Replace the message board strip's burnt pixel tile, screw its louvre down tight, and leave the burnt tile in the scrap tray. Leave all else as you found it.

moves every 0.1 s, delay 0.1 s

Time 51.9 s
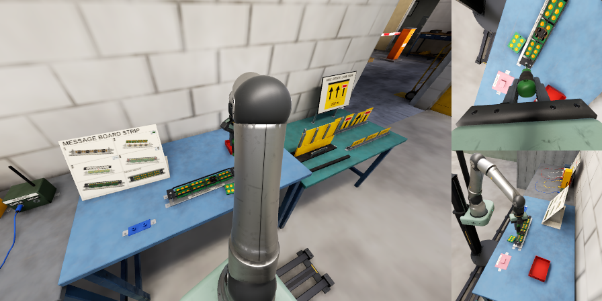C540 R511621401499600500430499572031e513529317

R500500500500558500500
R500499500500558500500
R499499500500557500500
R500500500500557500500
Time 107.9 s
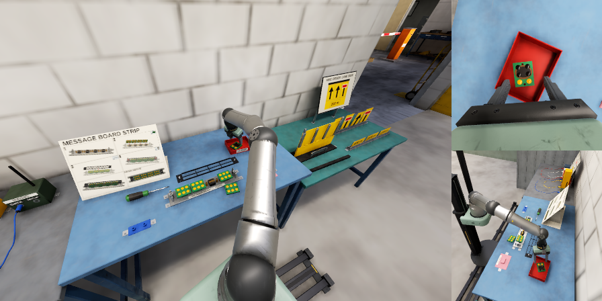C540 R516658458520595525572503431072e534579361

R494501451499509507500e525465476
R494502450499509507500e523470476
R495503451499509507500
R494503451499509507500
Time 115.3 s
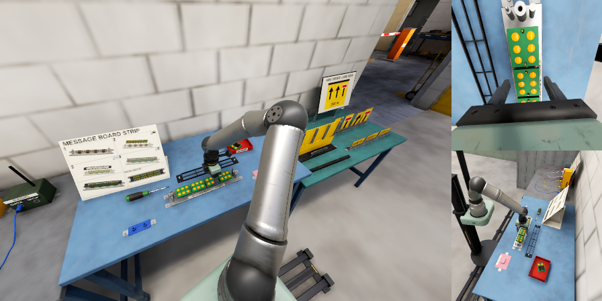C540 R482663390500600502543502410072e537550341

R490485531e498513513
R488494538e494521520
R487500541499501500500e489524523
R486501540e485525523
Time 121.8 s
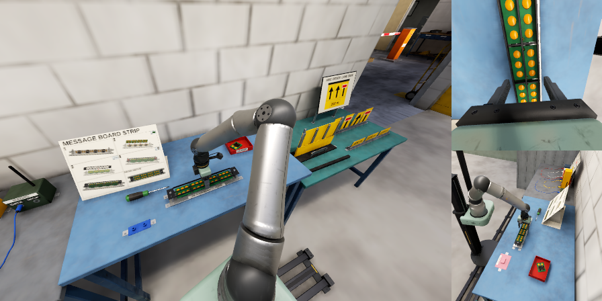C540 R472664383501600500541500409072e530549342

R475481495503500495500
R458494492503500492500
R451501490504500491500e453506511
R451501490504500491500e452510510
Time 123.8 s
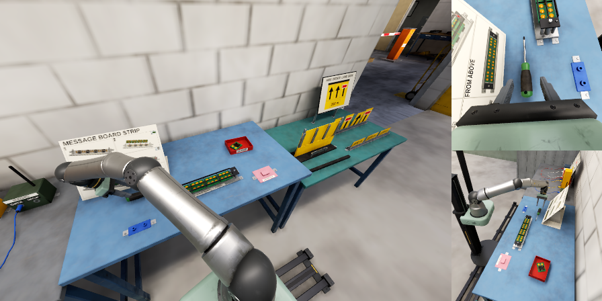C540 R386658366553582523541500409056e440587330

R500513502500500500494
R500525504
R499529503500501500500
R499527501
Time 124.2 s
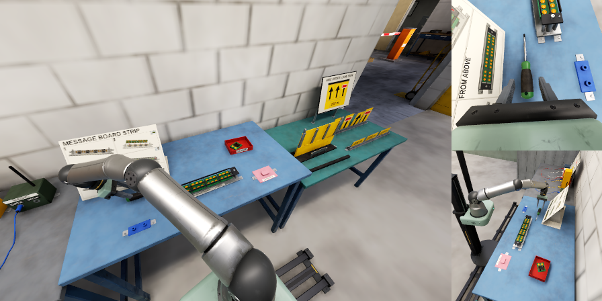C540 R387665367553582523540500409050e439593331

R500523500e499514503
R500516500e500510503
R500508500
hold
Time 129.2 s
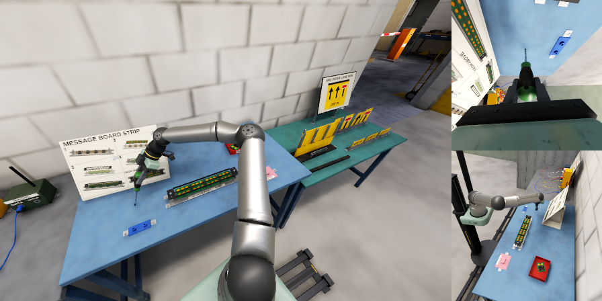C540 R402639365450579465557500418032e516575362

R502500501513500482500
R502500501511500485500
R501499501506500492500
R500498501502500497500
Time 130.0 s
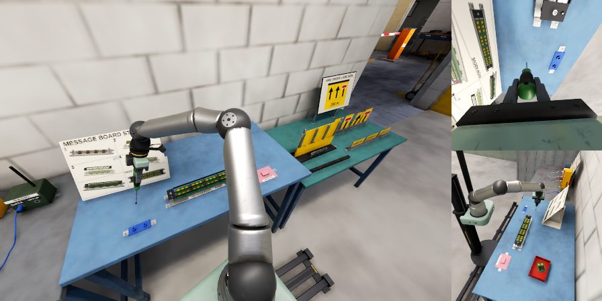C540 R402637366469592478557500418032e505562354

hold
hold
R500484500500500501490
R502468500501498500500
R509459499504490500500
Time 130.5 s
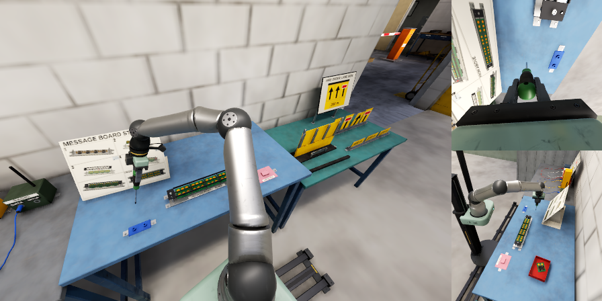C540 R402632366468592478558501418032e506559352

R516458500509479499500e510489490
R528470500514465498500
R536486499518453497500
R540494499517447496500
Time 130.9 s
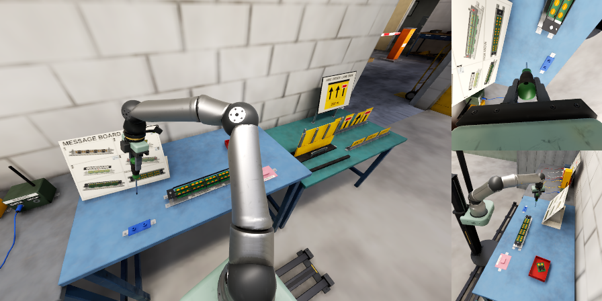C540 R412617365478596484586511449031e512554349

R541496499515446494500e519502501
R539499499512448492500e517505503
R534502500508454492500
R521509500504471494500
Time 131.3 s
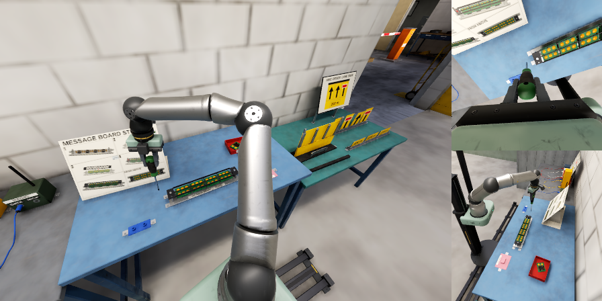C540 R429615365497600495596505529031e520555349

R509514500502487497500
R502511500
hold
hold
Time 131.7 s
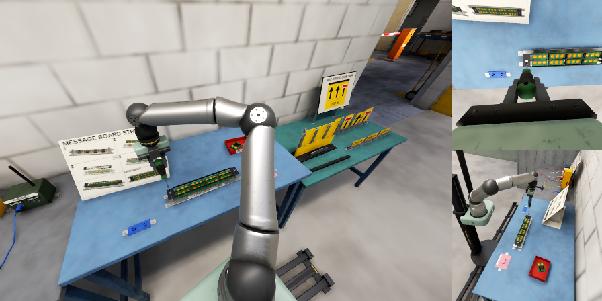C540 R433620365501600497588500547031e521556350

hold
R500503500
R500507501
R500509501
R500509501500504500500
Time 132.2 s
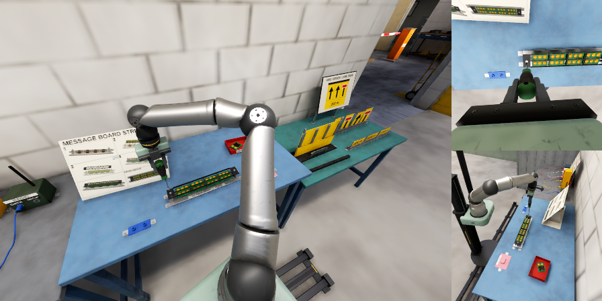C540 R433622365501600497589500546031e521557351

R500505500500524500500
R500505500500546500500e498484488
R500505500500556500500e497481484
R500504500500558500500e495478480
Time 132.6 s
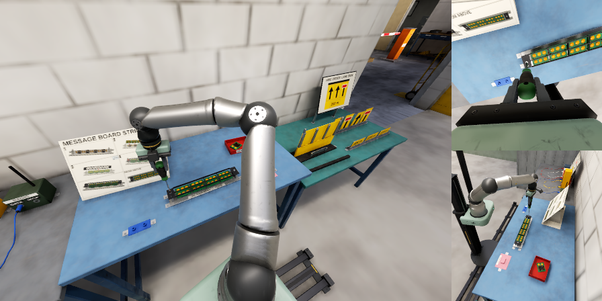C540 R433623365500600497600500501031e520551346

R500504500500558500500e493478478
R500504500500558500500e490478477
R499504500500559500500e488479477
R499504500500559499500
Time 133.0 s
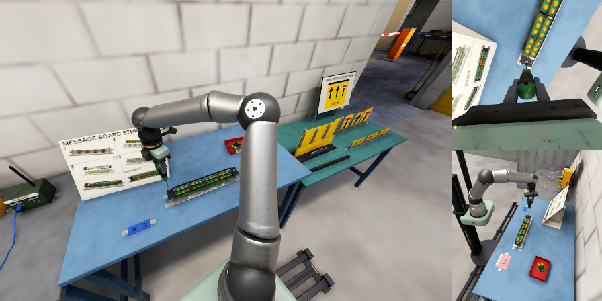C540 R433623365497600498564500423031e517541336

R500504500500558500500
R500504500500558500500
R500504500500558500500e485488480
R500504500500558499500e486491483
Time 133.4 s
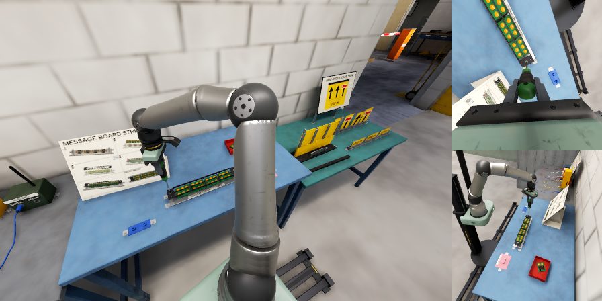C540 R433623366496600501480500402031e510534325

R500504500500558500500e486492484
R500504500500558500500
R500504500500558500500
R500504500500559500500
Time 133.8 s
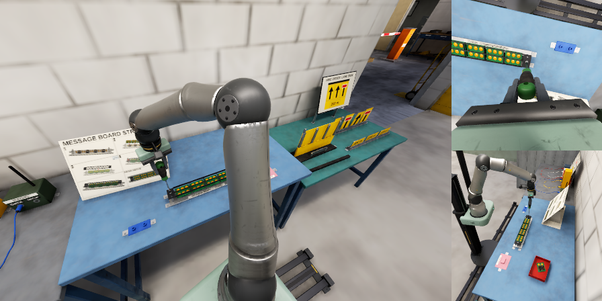C540 R433623366499600503411500454031e504530318

R500504500500559500500
R500504500500558501500e491499495
R500504500500558501500
R500504501500558501500
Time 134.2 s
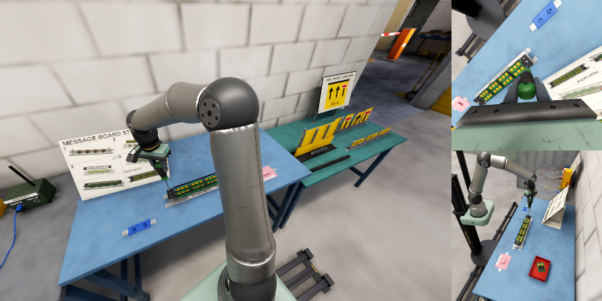C540 R433623366502600503408500540031e499529315

R500504500500558500500
R500504500500558500500
R500504500500558500500
R500504500501554500500e495500498
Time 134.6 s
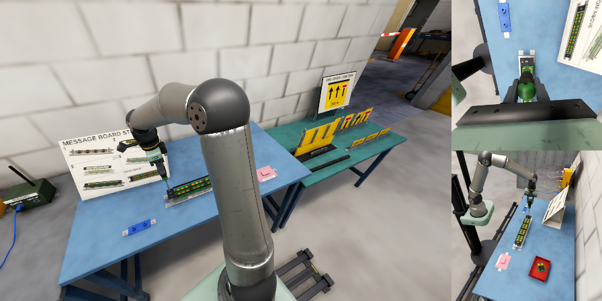C540 R433623366504600500473501596031e495529312

R500504500501534500500
hold
hold
R499504500501501500500
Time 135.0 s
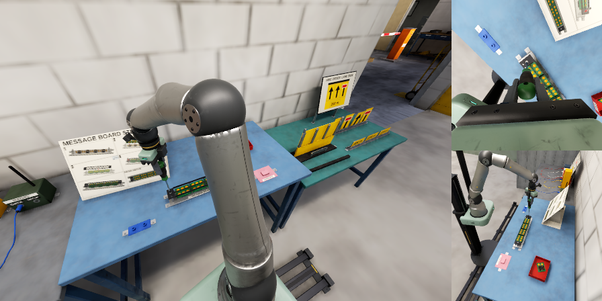C540 R433623365504600499514501599031e494529312

hold
hold
R500504501
R500503501
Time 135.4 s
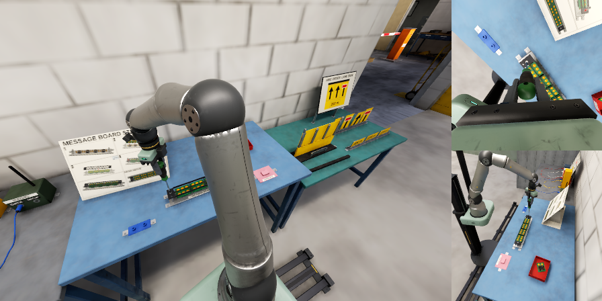C540 R433623365504600499514500599031e494529312

R500499501
R500495500500496500500
R500494500500475500500
R500497500500453500500
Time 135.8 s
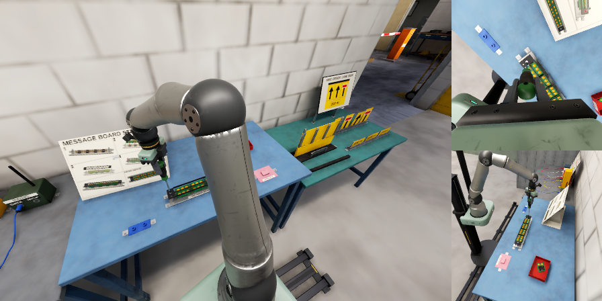C540 R433622365504600499506501600031e495529311

R500500501500444500500
R500500501500443500500
R500500500500443500500e510500506
R500500499500443500500
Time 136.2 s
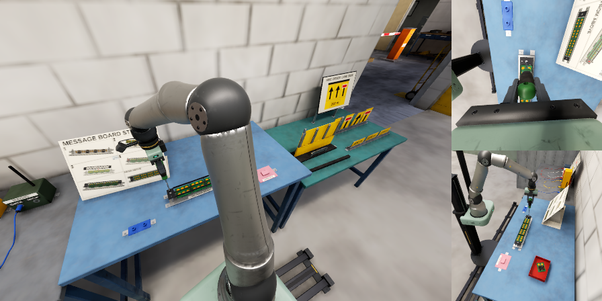C540 R433621366503600503429500571031e498529313

R500500500500443500500
R499500500500443500500
R500500500500443500500e512503510
R500500500500442500500
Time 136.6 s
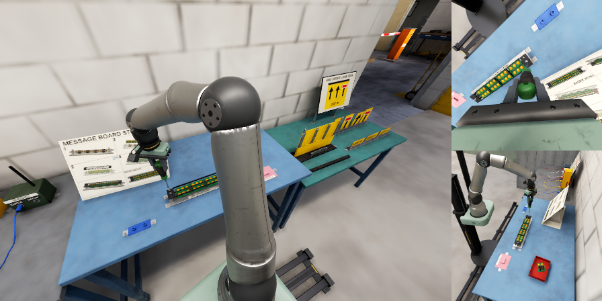C540 R433622366500600504400500490031e503529316

R500500500500442500500
R500500499500443499500e513507514
R500500500500443499500
R500500501500443500500
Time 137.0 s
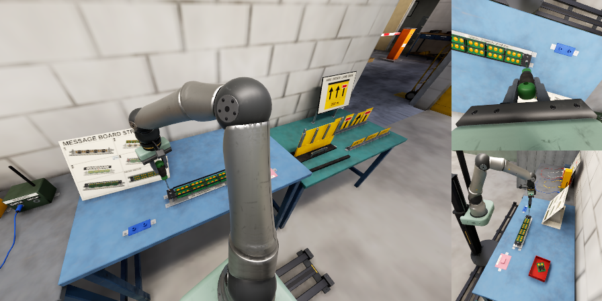C540 R433621365497600503445501416031e509532322

R500500500500443500500e515511521
R500500500500443500500
R500500500499443500500
R500500499499442500500e513520525
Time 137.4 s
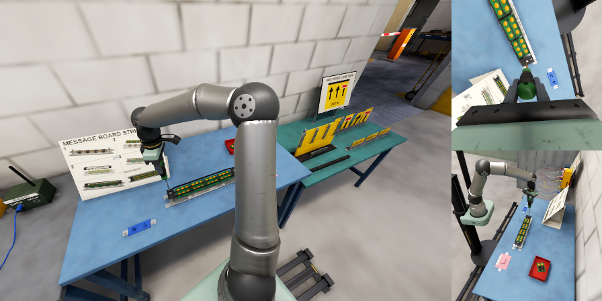C540 R433622365496600499530500405031e515538331

R500500500500442500500
R500500500500443501500
R500500499500443500500e508523525
R500500500500447500500
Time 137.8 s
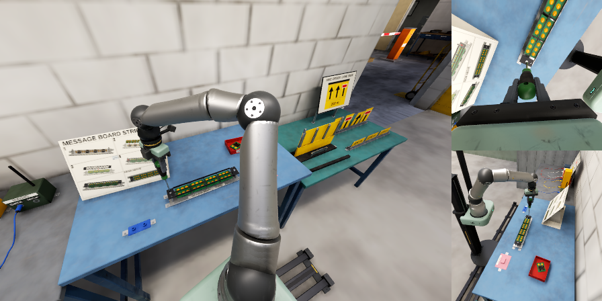C540 R433621365498600496593500463031e520548342

R500501501500467500500
hold
hold
R500500500500500500500
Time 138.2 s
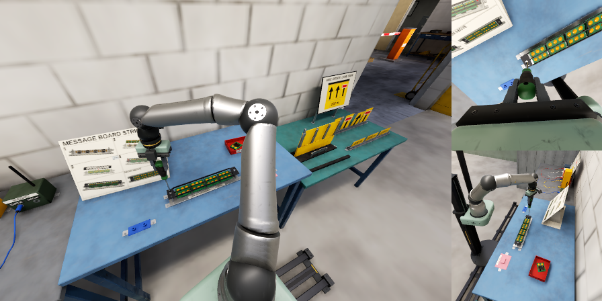C540 R433622365500600496600500503031e520551346

hold
hold
R500504499
R500508499500504500500
R500506500500524500500
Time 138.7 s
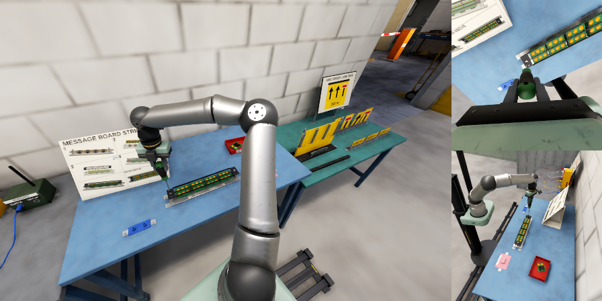C540 R433623365500600496600500501031e520551346

R500505500500546500500
R499504500500556500500e493480479
R499504500500558499500e491480478
R500504500500558499500e489480477
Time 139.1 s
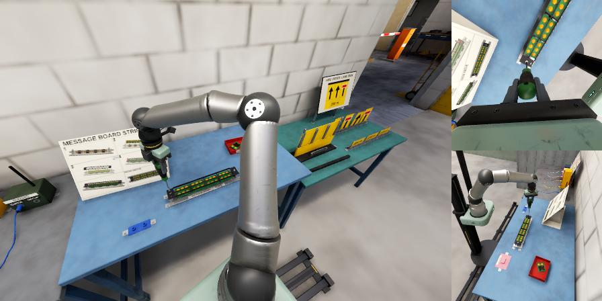C540 R433623365497600497571500430031e517542337

R500504500500558499500e487481476
R500504500500559499500e485483476
R500504500500558499500e485485478
R501504500500558499500e485487480
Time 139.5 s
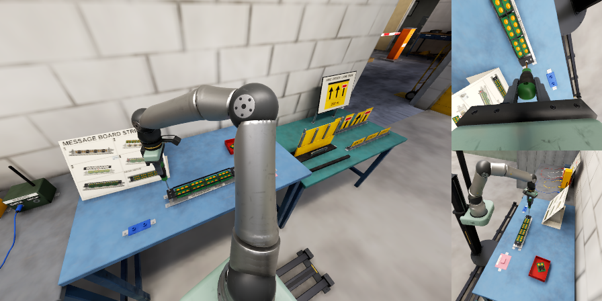C540 R433623365496600501491501400031e511535326

R501504500500558500500e484490482
R501504500499558499500
R500504500499558499500
R500504499499558499500
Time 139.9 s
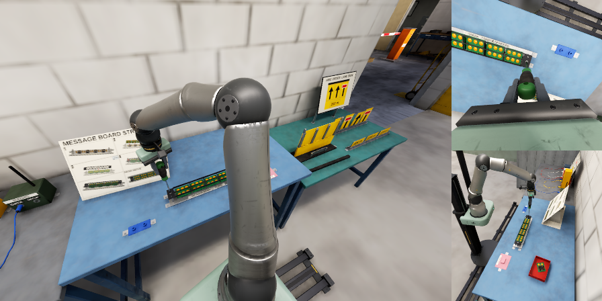C540 R433623366498600503417500445031e505530318

R501504499500558500500e488497491
R501504499499559500500e490499494
R500504500499559500500e489500496
R500504499499558500500e489500496
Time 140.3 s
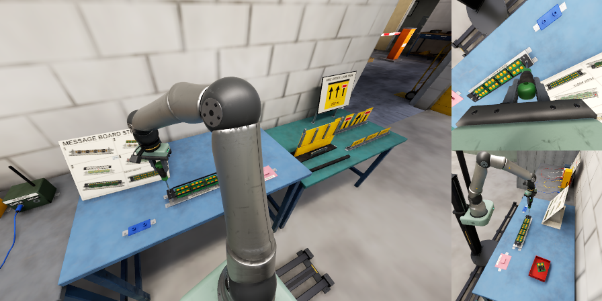C540 R433623366502600504405501530031e499529315

R500504499500558500500e490499496
R500504499500558500500e491500497
R500504500499558500500
R500504500499558501500
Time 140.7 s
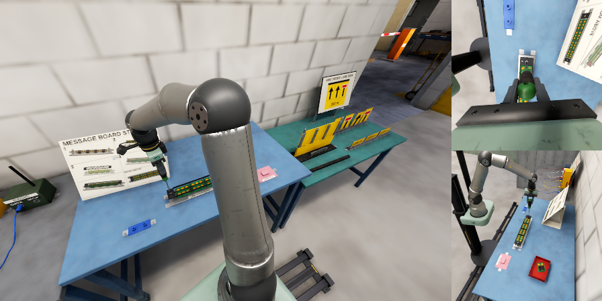C540 R433623366504600501463501593031e496529313

R499504499500554500500
R499504499500534500500
hold
R500504500500502501500
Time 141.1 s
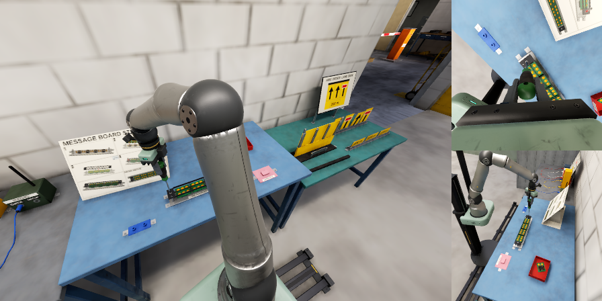C540 R433623365504600499514501599031e493529311

hold
R499503500
R499499500500500500500
R499495500500496500500
R500494500500475500500
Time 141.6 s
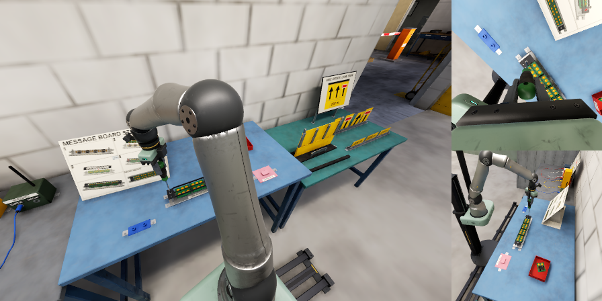C540 R433623365504600499513501599031e494529311

R500497500500454500500
R500500500500445500500e509500505
R500500500500443500500
R500500501499443500500
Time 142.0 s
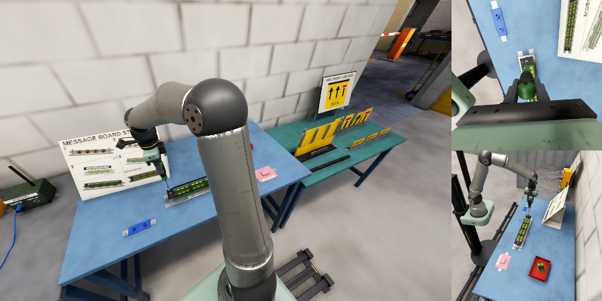C540 R433622365504600502447500585031e497529312

R499500500499443500500
R500500500500442500500
R500500500500443500500e512501506
R500500500500443500500
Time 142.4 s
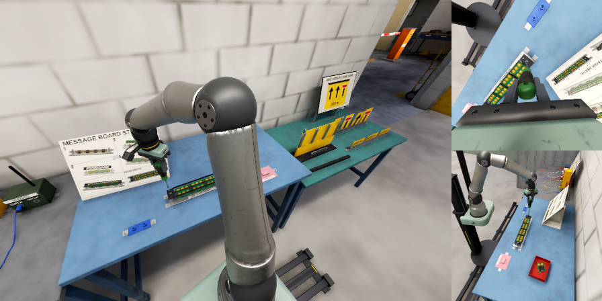C540 R433622365501600504401501512031e501529314

R500500500500443500500
R500500499500442500500e513504511
R500500500500442500500
R500500501500443500500
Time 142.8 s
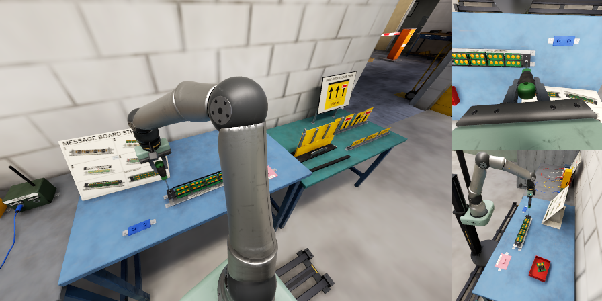C540 R433622365498600504428501430031e507531319

R499500499500443500500e515509519
R500500500500443500500
R501500501500443500500
R500500499500443500500
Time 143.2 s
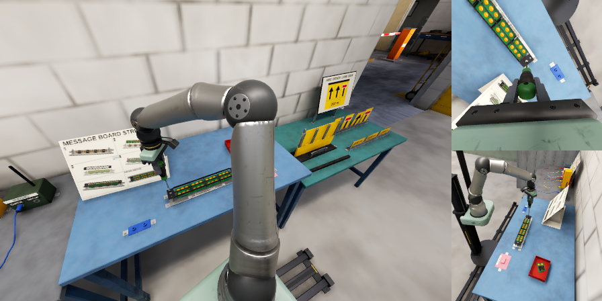C540 R433622365496600500508501400031e513535327

R500500499500443500500e514519527
R500500500499442500500
R500500500499442500500
R500500500500443500500
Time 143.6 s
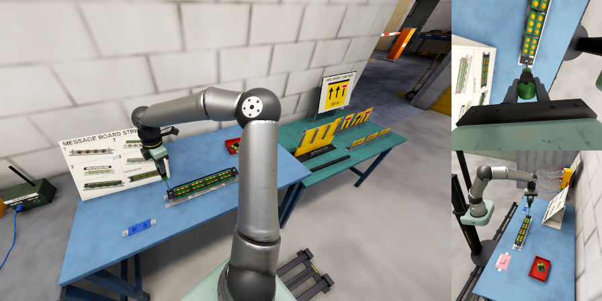C540 R433622365497600496583500444031e518544339

R500501500500447501500
R500503500500467501500e504516515
R500505500500489500500
R500505499
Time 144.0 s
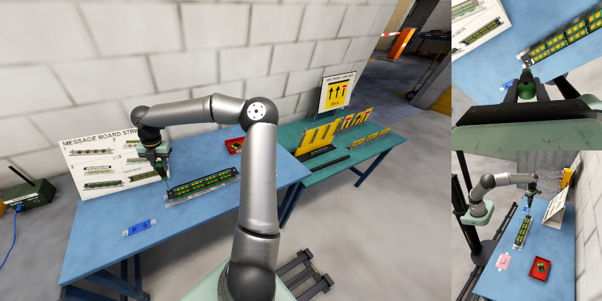C540 R433622365499600495600501503031e520551345

R500505500500504500500
R500505500500525500500
R500505500500547500500
R499504500500556500500
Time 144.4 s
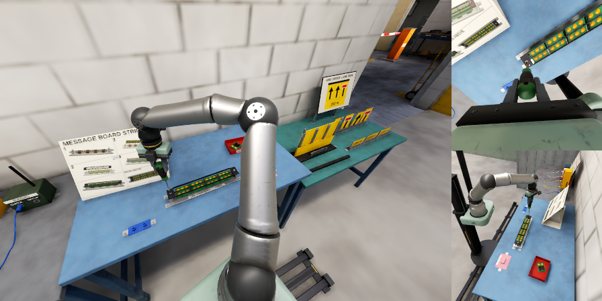C540 R433623365498600495597501477031e519546341

R499504500500558499500e491480477
R500504500500559499500e489482477
R500504500500559500500e488481476
R500504500500559500500e485483476
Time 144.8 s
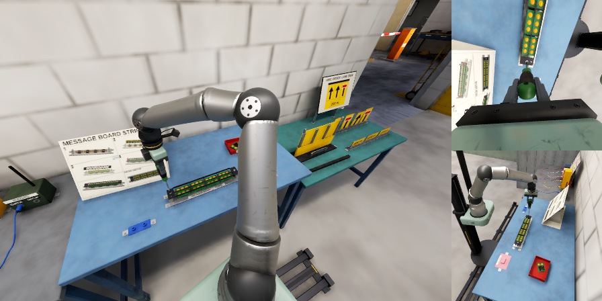C540 R433623365495600498544501410031e514537331

R500504500500559499500e484485477
R500504500500558499500e484488479
R501504500500558500500e484490482
R501504500499559500500e485493484
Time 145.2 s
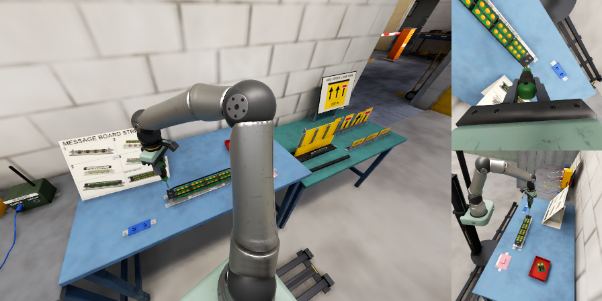C540 R433623366496600503459501409031e507531321

R501504500499559500500e485495487
R500504499499559499500e486496490
R500504499499559499500e486498492
R501504499499558500500e488499494
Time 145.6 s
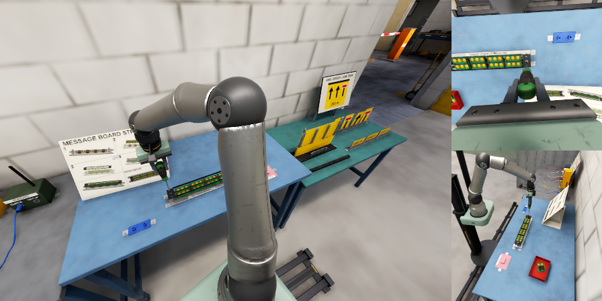C540 R433623366500600505403501475031e501529315

R501504499499558500500
R500504499499559500500
R500504499499559500500
R500504499499559501500
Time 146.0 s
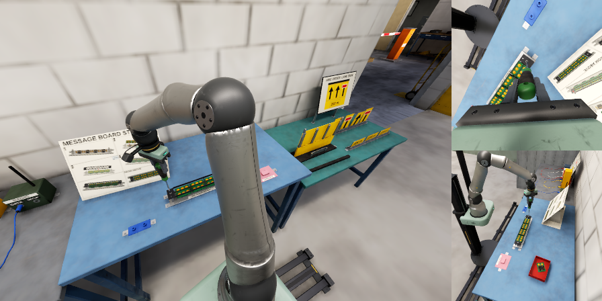C540 R433623365504600504420501559031e496529312

R500504499499558501500
R499504499499558500500e494502500
R499504499500555500500e495502501
R500504500500534501500
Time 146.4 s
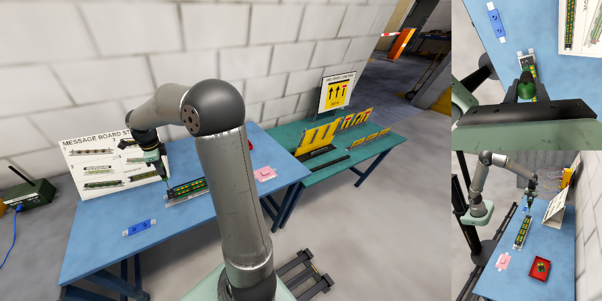C540 R433623365505600500494501600031e493529312

R500504500500512501500
hold
hold
R500499500
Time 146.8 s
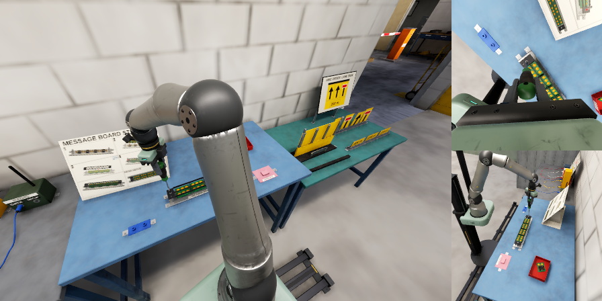C540 R433623365505600499514500599031e493529311

R500495500499497500500
R500495500499476500500
R500497501500454500500
R499499501500445500500
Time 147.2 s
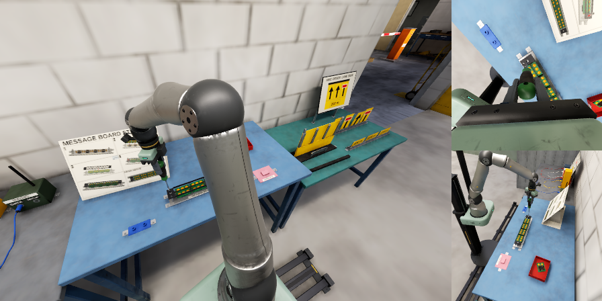C540 R433622365505600499488501599031e494529311

R500500500500443500500
R500500500500443500500e510499504
R500499500500442500500
R500500501500442500500
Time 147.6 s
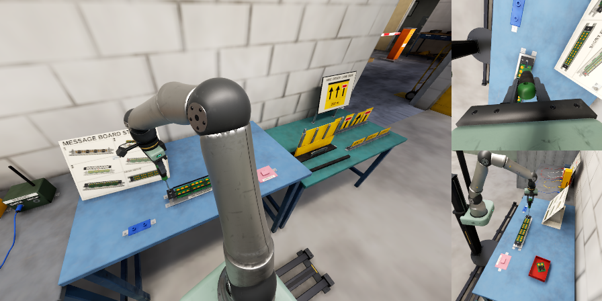C540 R433622365504600504416501554031e498529313

R499500500500443500500
R500500500500443500500e512502508
R500500500499443500500
R500500500499443500500
